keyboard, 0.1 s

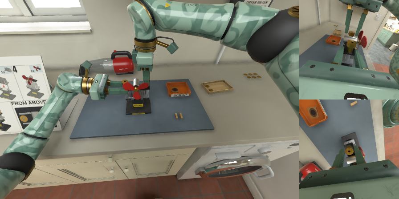R -11 265 363, 0 100 0, -6 0 -100, 31. L -101 300 356, 99 14 8, 8 -1 -100, 32. Base. Head -5 46. Camera 1353, 0 72 70, 100 0 0

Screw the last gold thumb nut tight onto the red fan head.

R> r7 q11 L> x32
